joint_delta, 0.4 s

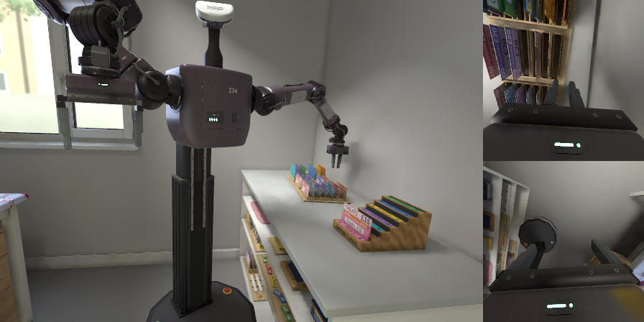R joints 17 135 -8 130 -68 41 127, 319 -382 1135, 0 0 -100, 0 -100 0, 110. L joints -25 107 -87 51 37 50 -95, 79 815 928, 0 0 -100, 57 82 0, 20. Torso joints 760. Base. Camera 856 -438 1198, -79 58 -19, 58 81 4

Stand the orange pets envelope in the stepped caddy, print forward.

R499500500499500500500500 L616422400370526556503500 B500500500
